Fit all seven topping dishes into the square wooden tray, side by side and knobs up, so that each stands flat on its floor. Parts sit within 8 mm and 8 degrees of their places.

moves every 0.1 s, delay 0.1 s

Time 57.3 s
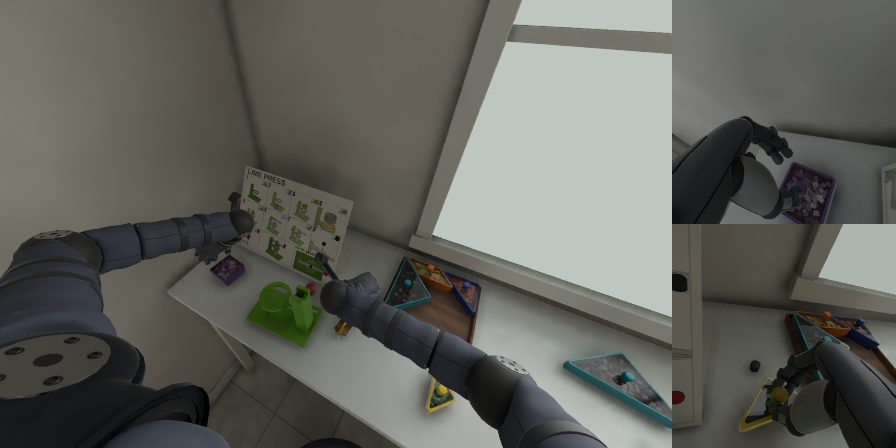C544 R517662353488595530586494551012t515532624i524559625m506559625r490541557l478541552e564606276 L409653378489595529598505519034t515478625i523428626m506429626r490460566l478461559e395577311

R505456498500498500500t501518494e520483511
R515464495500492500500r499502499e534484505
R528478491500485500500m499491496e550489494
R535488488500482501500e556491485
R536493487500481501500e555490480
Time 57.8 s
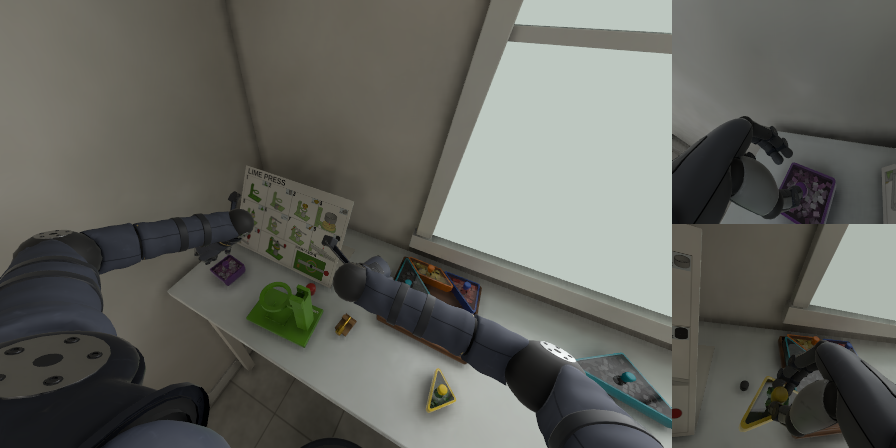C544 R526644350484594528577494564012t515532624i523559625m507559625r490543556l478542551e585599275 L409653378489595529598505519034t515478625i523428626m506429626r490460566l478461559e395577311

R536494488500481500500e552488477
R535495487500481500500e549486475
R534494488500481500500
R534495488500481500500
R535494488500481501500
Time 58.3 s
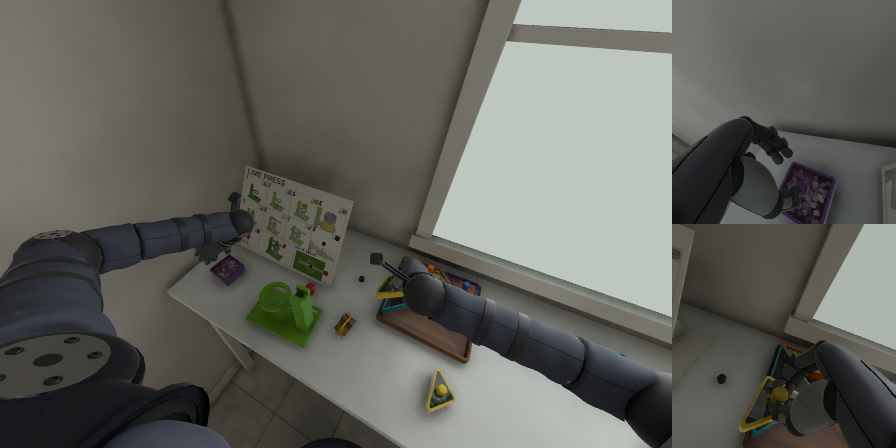C544 R544641343475595521549494587012t515532624i523559625m506559625r490543556l478542551e612591261 L409653378489595529598505519034t515478625i523428626m506429626r490460566l478461559e395577311

R535495488500482501500e535477470
R535496488500482500500e531474472
R534497488500481500500e527473473
R534499488500481500500 L499500500
R534501488500481500500
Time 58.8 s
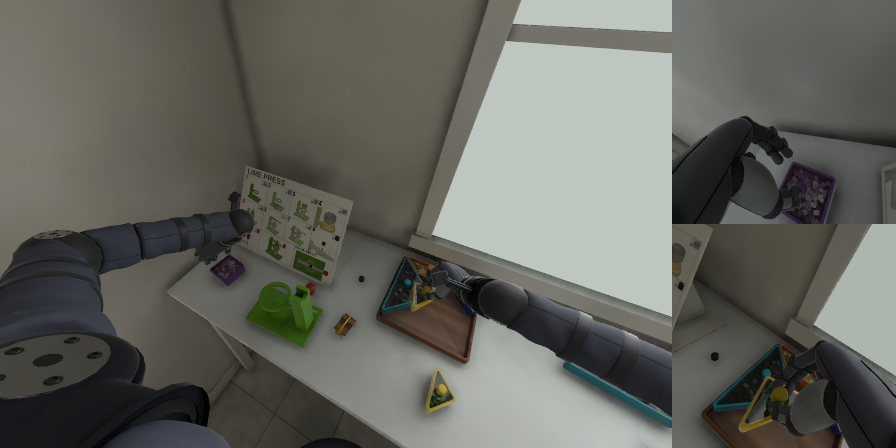C544 R563640336469595510515494599012t515532624i523559625m506559625r490543556l478542551e628577246 L409653378489595529598505519034t515478625i523428626m506429626r490460566l478461559e395577311

R532504489500482500500
R530508491500484501500
R527510491500485500500
R526510492500487500500
R524511493500487500500
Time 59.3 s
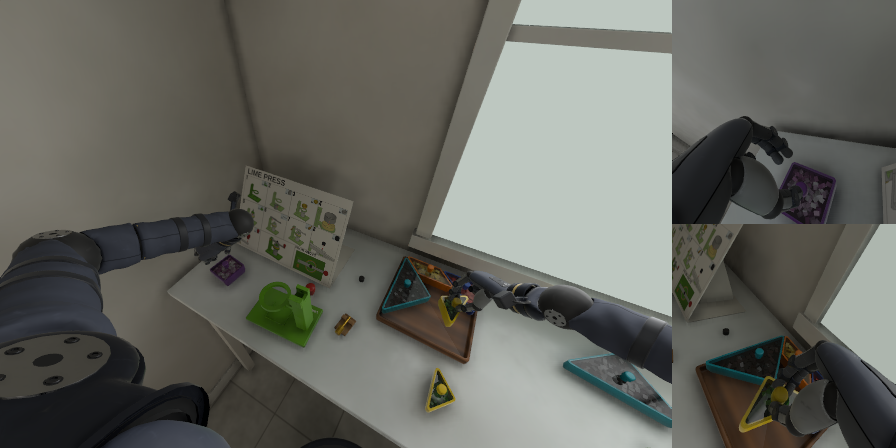C544 R580644330468595500484495599012t515532624i523559625m506559625r490543556l478542551e633567241 L409653378489595529598505519034t515478625i523428626m506429626r490460566l478461559e395577311

R521510492500487500500e500519487
R519509492500489500500e499521487
R513506494500492500500
R504502498
hold
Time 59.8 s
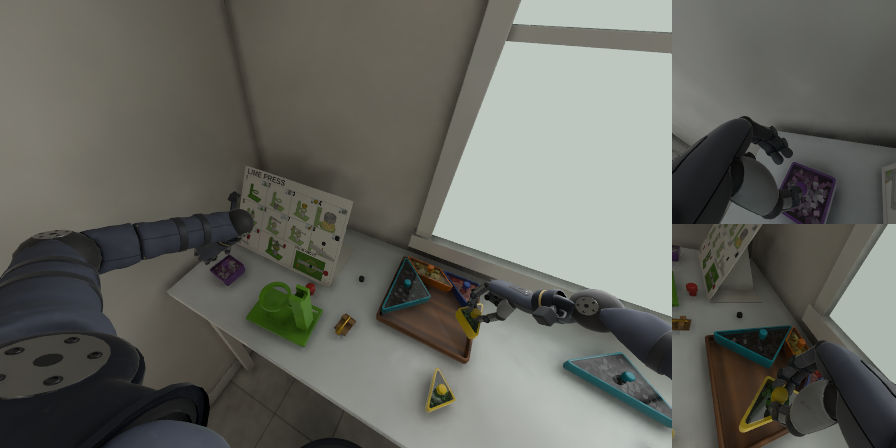C544 R590648326468594494466494594012t515532624i523559625m506559625r490543556l478542551e632574236 L409653378489595529598505519034t515478625i523428626m506429626r490460566l478461559e394577311

R499500500
hold
R499507499500500499500
R498517498499500497500
R498522498499500497500
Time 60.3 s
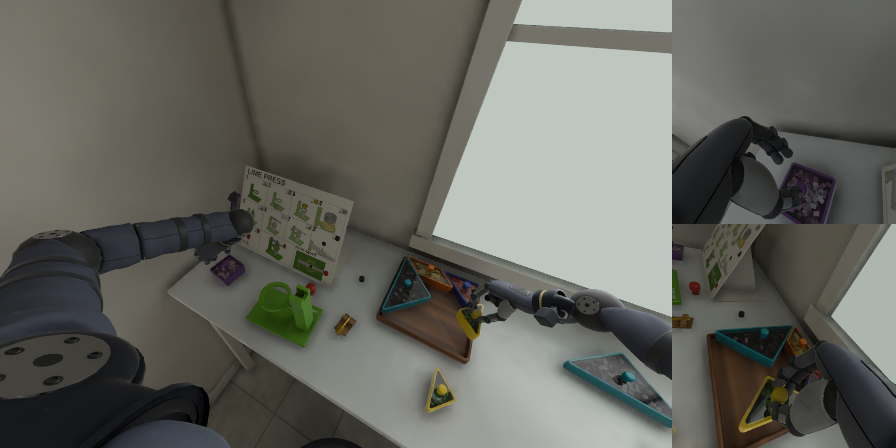C544 R589650326469595493466495594012t515532624i523559625m506559625r490543556l478542551e632575237 L409653378489595529598505519034t515478625i523428626m506429626r490460566l478461559e395577311

R499520499
R500518500
R500517500
R501516500
R500516499
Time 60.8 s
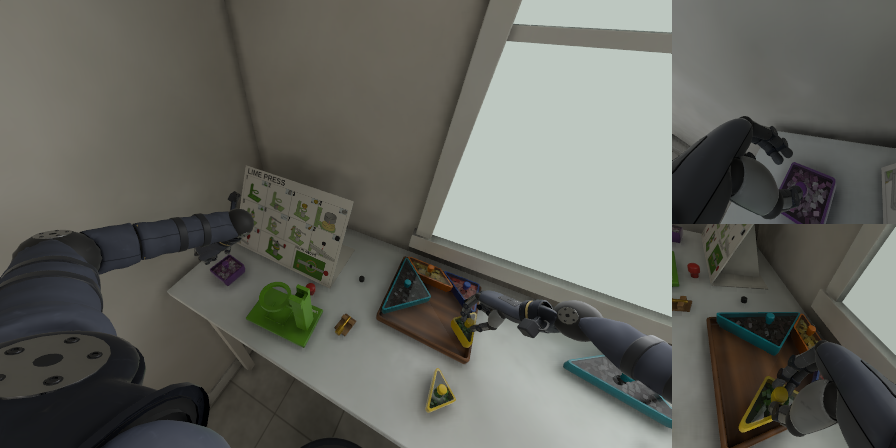C544 R589661326471595493465497594012t515532624i523559625m506559625r490543556l478542551e629581239 L409653378489595529598505519034t515478625i523428626m506429626r490460566l478461559e395577311

R500513500
R500510500
R500506500
R500502500
hold
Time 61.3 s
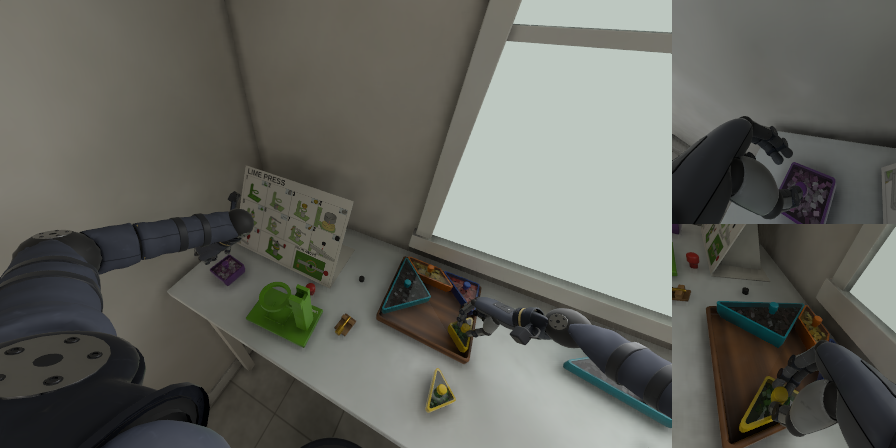C544 R589667326471595493465496594012t515532624i523559625m506559625r490543556l478542551e628585239 L409653378489595529598505519034t515478625i523428626m506429626r490460566l478461559e395577311

hold
Rt501513496i500495498m499493497
Rt500504499i500498499m500498499
Rt500499500i500501500m500501500
Rt500498500i499502500m500502500
Rt500497500i499503500m500503500
Rt500496500i500504500m500505500
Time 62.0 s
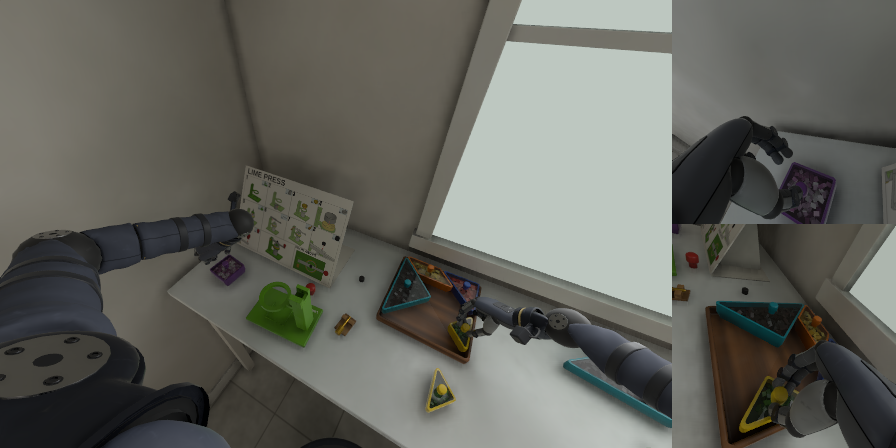C544 R589667326471595493465496594016t515530624i523562625m506561625r490543556l478542551e628585239 L409653378489595529598505519034t515478625i523428626m506429626r490460566l478461559e395577311

Rt500492500i500509500m500511500r500497503l500500503
Rt500494500m500509500r500498506l501498505
Rr500499505l501497504
Rr500500503l501498504
R500498500r500500502l500499504 L500501500
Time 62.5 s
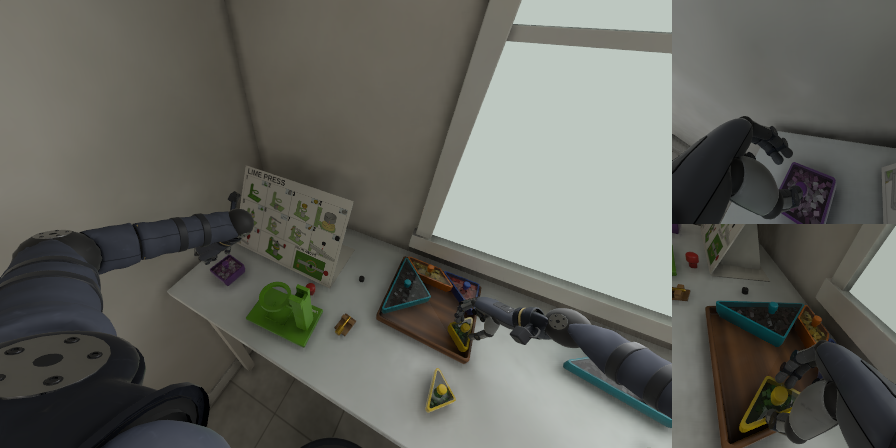C544 R589667326471595493465496594034t515522624i523571625m506571625r490540561l479539556e628585239 L409653378489595529598505519034t515478625i523428626m506429626r490460566l478461559e395577311

R499488499r500500502l500500503e504490502 L500507500
R499477498r500500502 L500513501
R495469493500503500500r500500502 L500515501
R491470487500505500500r500500502 L500514500
R487481481500507500500 L500508499
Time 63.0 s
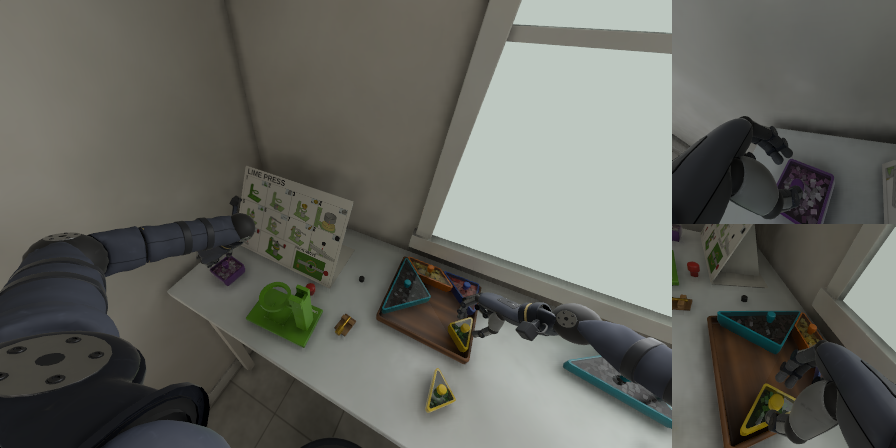C544 R587655323471596494469496595034t515522624i523571625m506572625r490540565l478539559e632575236 L409659379489595529598505519034t515478625i523428626m506429626r490460566l478461559e397580312

R483493476500509500500 L500502499
R481498473500510501500
R479499471499510501500e503510473
R477501470499511501500e499524466
R478501469500512500500
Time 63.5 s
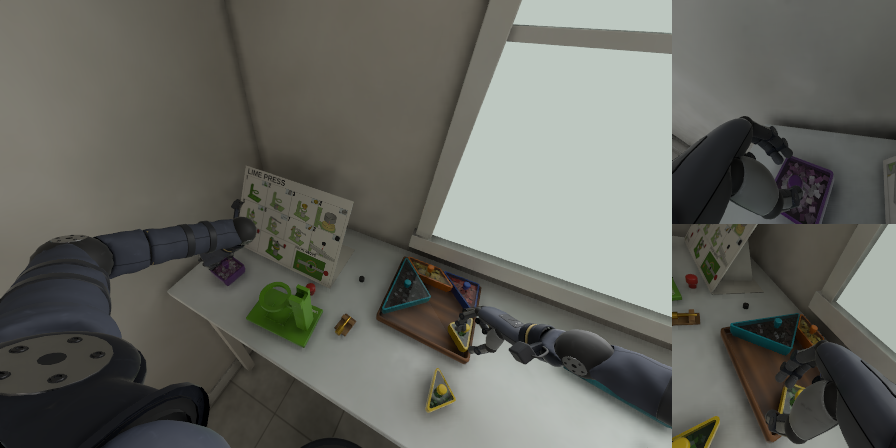C544 R578653310470595499485497599034t515522624i523571625m506572625r490540566l478539559e635576223 L409660379489595529598505519034t515478625i523428626m506429626r490460566l478461559e397581312

R476500466501513500500
R474500464501515500500
R477500468501513500500
R482500476500510500500
R490500487500506500500
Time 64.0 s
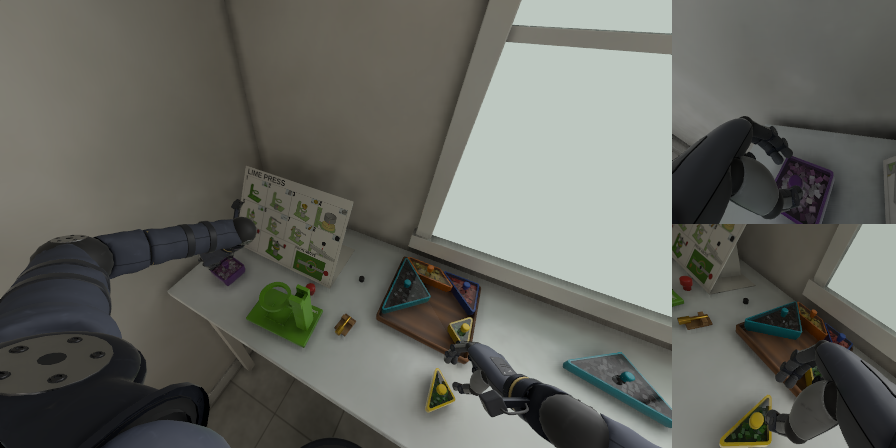C544 R565653292471595508510495599034t515522624i523571625m506572625r490540566l478539559e632586209 L409660379489595529598505519034t515478625i523428626m506429626r490460566l478461559e397581312

hold
R500501500
hold
L500501500
L500512500
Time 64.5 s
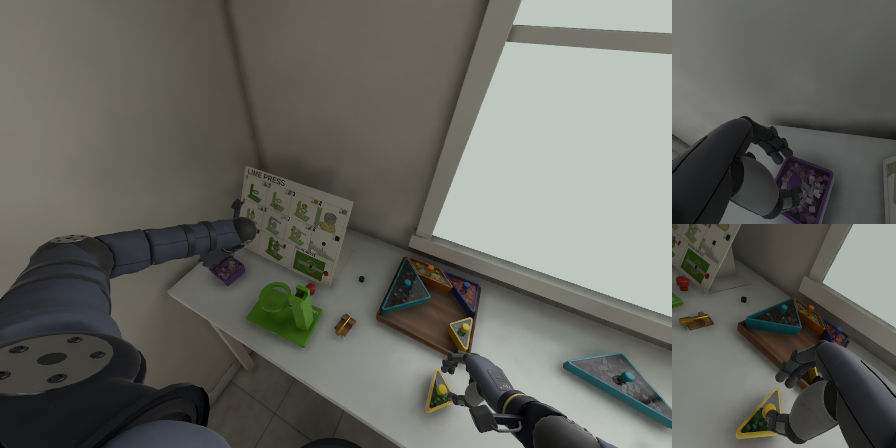C544 R563653290471595509513495599034t515522624i523571625m506572625r490540566l478539559e631587208 L409660379489595529598505519034t515478625i523428626m506429626r490460566l478461559e397581312

L501523500
L502522501
L501514501
L500506500
hold
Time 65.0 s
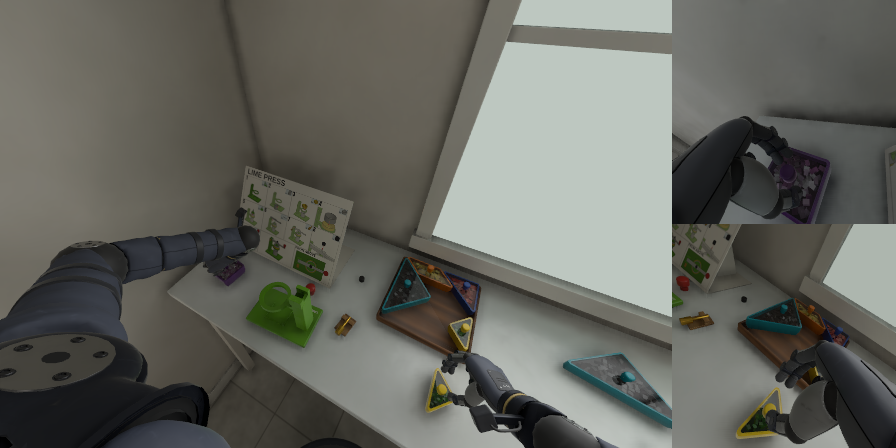C544 R563653290471595508513495599034t515522624i523571625m506572625r490540566l478539559e631587208 L409669379489595529598505519034t515478625i523428626m506429626r490460566l478461559e401586313

L500500499
hold
hold
hold
hold
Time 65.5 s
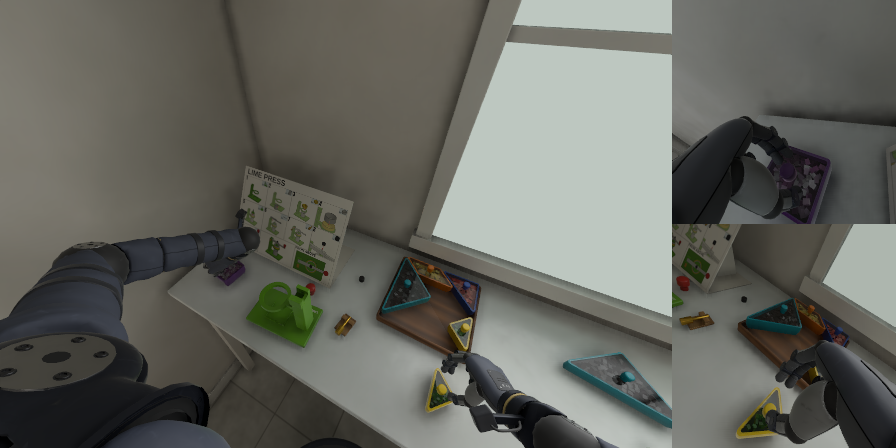C544 R563653290471595509513495599034t515522624i523571625m506572625r490540566l478539559e631587208 L409669379489595529598505519034t515478625i523428626m506429626r490460566l478461559e401586313

L500500500
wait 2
Lt500494500i501506500m500506500
hold
Lt500494500i500506500m500506500
Lt500495500i500507500m500506500
Lt500495500i500507500m500506500
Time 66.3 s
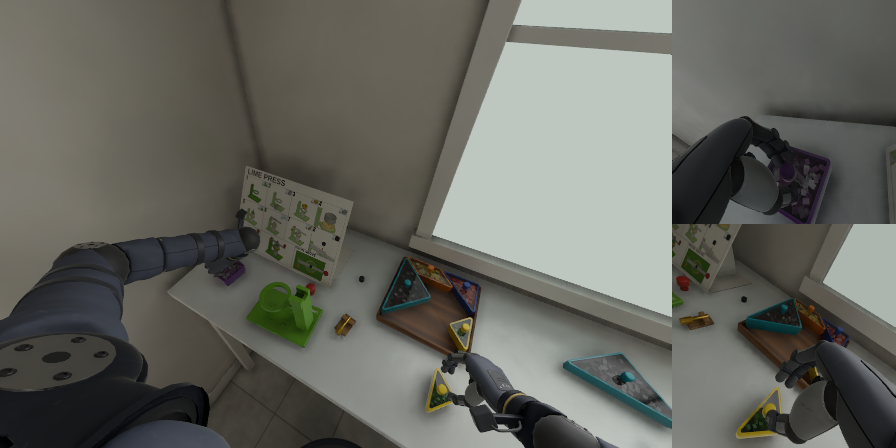C544 R563653290471595509513495599034t515522624i523571625m506572625r490540566l478539559e631587208 L409669379489595529598505519021t515472625i524435626m506435626r490460566l478461559e401586313

Lt500495500i500507500m500506500
Lt499501500i500507500m500506500
Lt500495499i499503499m500502499
Lt501487496i499505497m500504497r500500498l501500499
Lt502479493i498506497m500506496r500500497l501500497
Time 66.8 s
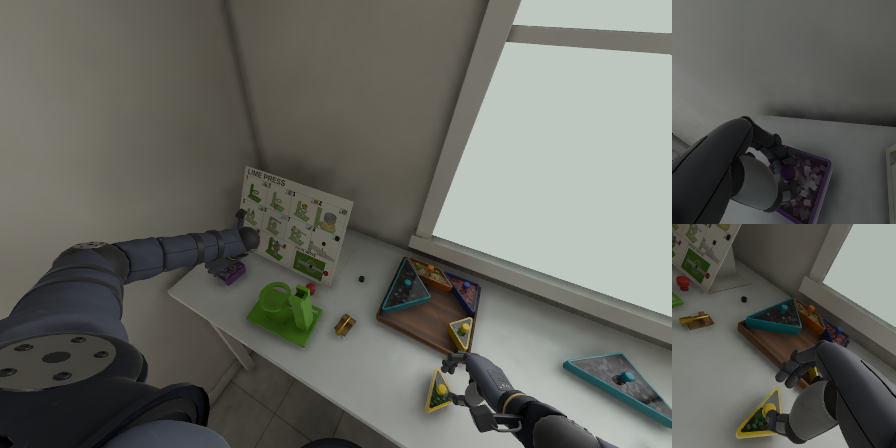C544 R563653290471595509513495599034t515522624i523571625m506572625r490540566l478539559e631587208 L410669379489595529598505519014t515471625i524442626m506441626r490460566l478461559e401586313

Lt502479493i498509497m500508496
Lr500500497l501500497
Li498510496m499509496r500500497
Ll500500498
L500497500r500500497l500500498
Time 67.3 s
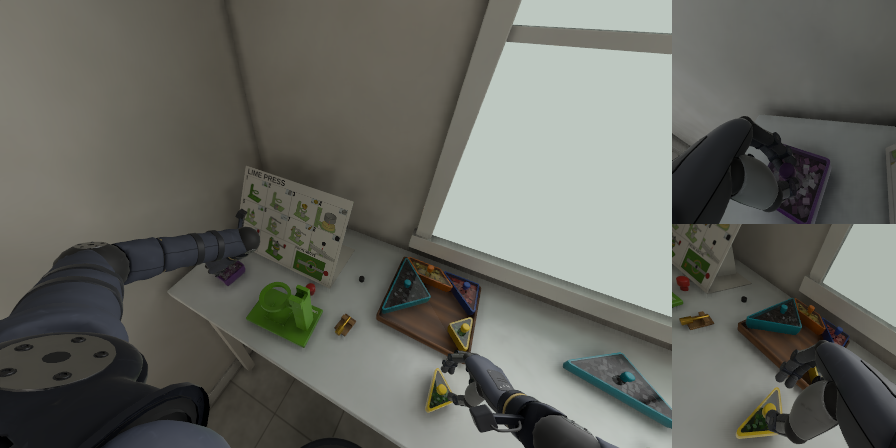C544 R563653290471595509513495599034t515522624i523571625m506572625r490540566l478539559e631587208 L409669379489595529598505519012t516468624i524442625m506441625r491460561l479461555e401586313

L500492500
L500484501i498509497r499499497l500499498
L500475500
L500467499
L502460499r500499499l500499499
